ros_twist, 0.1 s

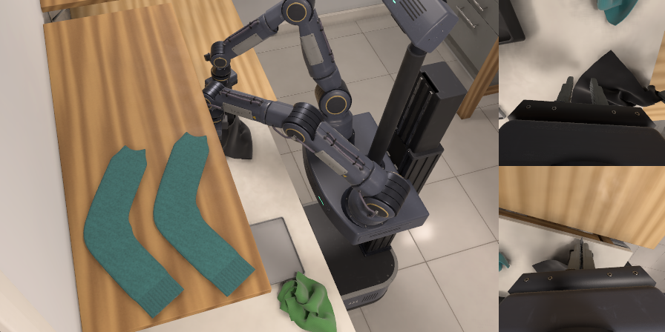R 394 -410 56, 0 0 -100, -94 -35 0, 3. L 472 -218 81, 0 0 -100, -24 -97 0, 32. Base. Camera 724 825 1466, -20 -54 -82, -95 30 3

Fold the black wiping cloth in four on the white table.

right_twist: {linear: {x: -0.002, y: -0.012, z: 0.006}, angular: {x: 0.00, y: 0.00, z: 0.00}}
right_gripper: {position: 0.000}
left_twist: {linear: {x: 0.001, y: -0.065, z: -0.080}, angular: {x: 0.03, y: 0.02, z: -0.01}}
left_gripper: {position: 0.032}
cmd_vel: {linear: {x: 0.000, y: 0.000}, angular: {z: 0.00}}
